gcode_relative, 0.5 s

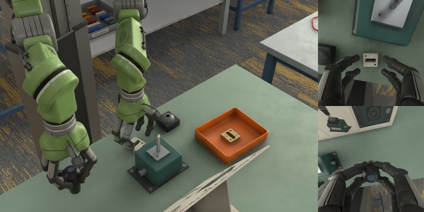R 393 -405 161, 0 0 -100, -40 -91 0, 12, tips 19 -14 145, 18 15 145, -18 14 145, -18 -13 145. L 357 -141 42, 0 0 -100, -7 -100 0, 53, tips 18 34 146, 18 -34 147, -18 -34 147, -18 34 147. Base. Camera 854 -740 827, -43 62 -65, 82 57 0

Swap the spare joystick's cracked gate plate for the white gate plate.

T1 G91 G1 X0.0 Y0.0 Z0.0 A0.0 B0.0 C0.0 S0.0
T2 G91 G1 X0.7 Y1.3 Z-24.7 A0.1 B0.2 C-0.1 S59.8
